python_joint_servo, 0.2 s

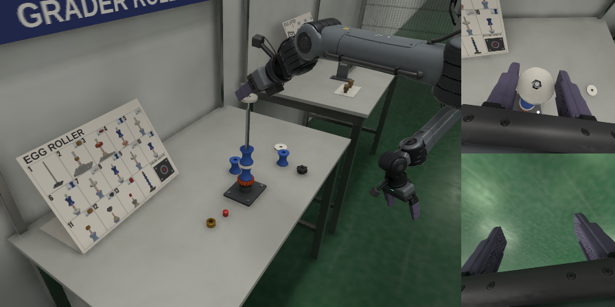R joints -15 -6 -51 76 13 -89 172, 84 63 640, -40 -8 -91, 69 -69 -24, 94. L joints 84 71 -86 109 -39 -9 -86, 608 299 1099, 68 -36 -65, -46 -89 0, 50. Torso joints 463. Base. Camera 337 1112 1450, 31 -78 -55, -93 -37 0
right.servo_j([-0.265, -0.106, -0.892, 1.322, 0.231, -1.557, 2.995])
right.gripper.move(0.094)
left.servo_j([1.464, 1.245, -1.509, 1.894, -0.676, -0.153, -1.494])
left.gripper.move(0.050)
torso.move(0.463)
base.move(0.000, 0.000, 0.000)

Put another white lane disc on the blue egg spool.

left.servo_j([1.413, 1.241, -1.528, 1.881, -0.611, -0.168, -1.530])
left.gripper.move(0.040)
